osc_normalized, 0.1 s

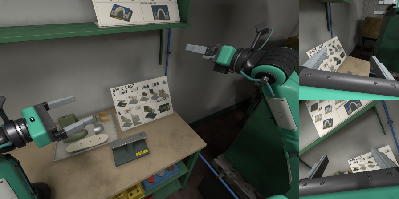R 537 -303 566, 91 40 -7, 34 -86 -39, 110. L 476 115 444, 54 -84 -11, -84 -53 -11, 110. Base. Head -14 37. Camera 137 -23 707, 77 -20 -61, -25 -97 0

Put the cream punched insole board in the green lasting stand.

[0.000, 0.000, 0.000, 0.000, 0.000, 0.000, -1.00, 0.000, 0.000, 0.000, 0.000, 0.000, 0.000, -1.00, 0.015, -0.003, -0.020, 0.000, 0.000]
